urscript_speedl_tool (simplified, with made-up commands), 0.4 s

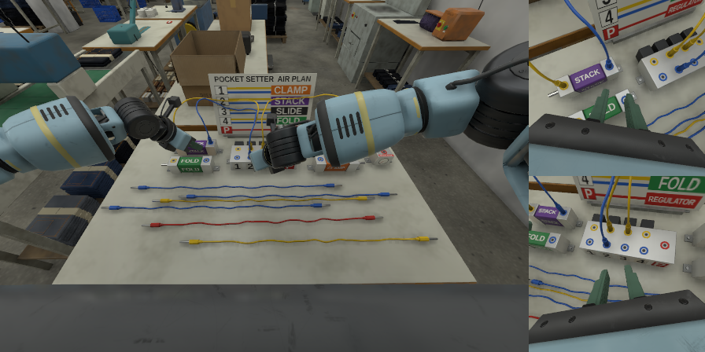R 1 413 385, -20 79 58, 92 -5 39, 28. L -235 417 460, 26 83 50, 81 10 -58, 28. Base. Head 0 52. Camera 1335, 0 79 62, 100 0 0

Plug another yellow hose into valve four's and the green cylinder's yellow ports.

right: speedl(in_tool([-0.165, 0.131, -0.132, -0.04, -0.66, -0.64]), a=5)
right: rq_move(190)
left: speedl(in_tool([-0.100, 0.110, -0.101, 0.02, -0.73, 0.60]), a=5)
left: rq_move(189)
set_base([0.000, 0.000, 0.000])
set_head([0.00, 0.00])
